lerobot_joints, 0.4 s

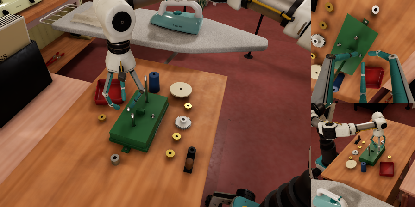R joints 110 21 -101 78 -79 84 -130, 610 8 92, 3 3 -100, 99 11 3, 36, tips 0 -24 199, 21 12 200, -21 12 199. Torso joints 244. Camera 286 424 598, 32 -64 -70, -90 -44 -1
{"j1.pos": 109.9, "j2.pos": 21.0, "j3.pos": -100.6, "j4.pos": 78.1, "j5.pos": -78.6, "j6.pos": 84.1, "j7.pos": -130.5, "grip.pos": 21, "thumb_x.pos": 0.0, "thumb_y.pos": -24.5, "thumb_z.pos": 199.1, "index_x.pos": 21.5, "index_y.pos": 12.3, "index_z.pos": 199.7, "middle_x.pos": -21.1, "middle_y.pos": 12.1, "middle_z.pos": 199.4, "t1.pos": 244.0}

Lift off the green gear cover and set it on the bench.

{"j1.pos": 109.8, "j2.pos": 24.8, "j3.pos": -101.1, "j4.pos": 87.7, "j5.pos": -79.3, "j6.pos": 84.8, "j7.pos": -124.6, "grip.pos": 21, "thumb_x.pos": 0.0, "thumb_y.pos": -24.0, "thumb_z.pos": 199.1, "index_x.pos": 21.5, "index_y.pos": 12.4, "index_z.pos": 199.7, "middle_x.pos": -21.3, "middle_y.pos": 12.1, "middle_z.pos": 199.4, "t1.pos": 243.9}
